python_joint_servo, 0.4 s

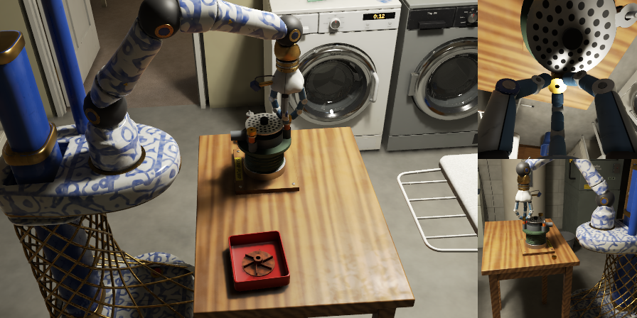R joints 30 33 48 92 -26 67 -53, 541 28 991, 0 0 -100, 24 97 0, 19, tips 0 -18 145, 16 7 145, -15 9 146. Torso joints 508. Base. Camera 410 -1196 1784, -1 80 -61, 100 -3 -4
arm.servo_j([0.528, 0.571, 0.831, 1.603, -0.448, 1.168, -0.928])
arm.gripper.move(0.019)
arm.move_thumb(0.000, -0.018, 0.145)
arm.move_index(0.016, 0.007, 0.145)
arm.move_middle(-0.015, 0.009, 0.146)
torso.move(0.508)
base.move(0.000, 0.000, 0.000)

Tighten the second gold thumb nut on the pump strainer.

arm.servo_j([0.383, 0.509, 0.612, 1.600, -0.315, 1.133, -0.140])
arm.gripper.move(0.004)
arm.move_thumb(0.000, 0.002, 0.134)
arm.move_index(-0.012, -0.002, 0.127)
arm.move_middle(0.010, -0.007, 0.127)
